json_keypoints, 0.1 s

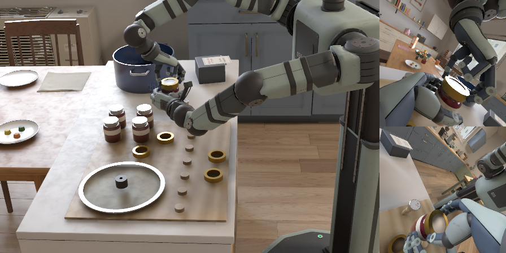R 495 -239 1020, -1 1 -100, -100 0 1, 50, tips 12 9 104, 20 71 105, 7 72 105, -8 36 47. L 497 -234 984, -48 -86 -14, -87 49 0, 71, tips 12 2 104, 17 -80 105, 3 -81 105, -11 -81 103. Base. Camera 847 1395 1792, -21 -84 -49, -96 27 -5
{"right": {"points": [496.2, -239.9, 1139.7, 529.7, -239.3, 1019.3, 459.8, -239.1, 1020.1], "thumb": [12.3, 9.2, 104.5], "index": [20.2, 71.2, 105.2], "middle": [6.6, 72.1, 105.1], "ring": [-8.4, 36.5, 46.5]}, "left": {"points": [555.1, -130.4, 1000.5, 457.5, -211.8, 983.5, 536.4, -256.2, 983.7], "thumb": [12.3, 2.4, 104.1], "index": [17.4, -80.5, 105.0], "middle": [3.2, -81.1, 105.3], "ring": [-10.9, -81.5, 102.6]}, "base": [0.0, 0.0, 0.000]}

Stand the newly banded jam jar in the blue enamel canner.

{"right": {"points": [496.3, -240.5, 1140.4, 522.5, -239.9, 1020.1, 467.4, -239.6, 1020.7], "thumb": [16.5, 49.2, 91.4], "index": [17.8, 50.4, 102.2], "middle": [5.8, 50.5, 99.2], "ring": [-8.4, 36.6, 46.5]}, "left": {"points": [555.5, -130.7, 1000.2, 458.6, -212.5, 983.2, 536.1, -256.1, 983.3], "thumb": [12.2, -0.1, 104.1], "index": [17.4, -78.0, 105.0], "middle": [3.2, -79.6, 105.3], "ring": [-11.0, -80.4, 102.6]}}
